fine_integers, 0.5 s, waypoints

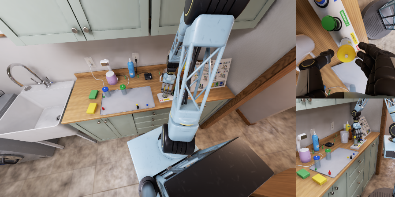R 492 -238 1045, 0 0 -100, -74 67 0, 71, tips 0 -48 176, 30 45 178, 0 46 178, -30 45 178. Camera 6 173 1732, 53 -24 -81, -41 -91 0
49177,-23842,104547,12679,-28711,-33,7053,0,-4754,17601,3034,4549,17789,0,4629,17818,-3035,4528,17786

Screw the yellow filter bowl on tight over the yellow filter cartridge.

49187,-23834,104550,12649,-28727,-31,4831,0,-3873,17613,3034,3849,17699,0,3821,17830,-3034,3828,17696
